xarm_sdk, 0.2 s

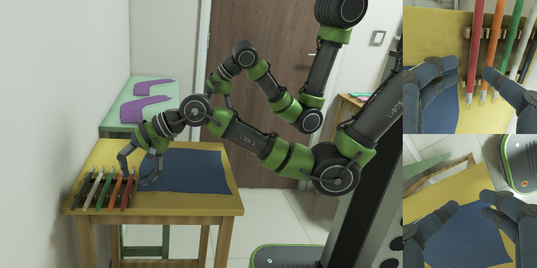R 446 -185 109, 0 0 -100, -96 30 0, 23, tips 0 -21 145, 12 19 146, -12 19 146. L 678 119 53, 33 0 -94, 94 0 33, 28, tips 0 23 146, 12 -22 146, -12 -22 146. Base. Camera 580 753 465, -9 -91 -41, -100 6 8
right.set_servo_cartesian([445.9, -185.3, 109.1, -179.9, 0.2, -107.2])
right.set_gripper_position(158)
right.move_thumb(0.0, -21.1, 145.4)
right.move_index(11.5, 19.4, 146.3)
right.move_middle(-11.5, 19.4, 146.3)
left.set_servo_cartesian([678.3, 119.5, 53.5, 160.4, -0.1, 90.3])
left.set_gripper_position(189)
left.move_thumb(0.0, 23.2, 145.7)
left.move_index(11.5, -21.9, 146.4)
left.move_middle(-11.5, -21.9, 146.4)
base.move(0.0, 0.0, 0.0)

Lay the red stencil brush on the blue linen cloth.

right.set_servo_cartesian([445.6, -185.2, 109.1, -179.8, 0.3, -107.2])
right.set_gripper_position(161)
right.move_thumb(0.0, -21.4, 145.5)
right.move_index(11.5, 19.7, 146.4)
right.move_middle(-11.5, 19.7, 146.4)
left.set_servo_cartesian([685.0, 119.4, 42.7, 160.1, -0.1, 90.3])
left.set_gripper_position(188)
left.move_thumb(0.0, 23.1, 145.9)
left.move_index(11.5, -22.1, 147.0)
left.move_middle(-11.5, -22.1, 147.0)
base.move(0.1, 0.0, 0.0)
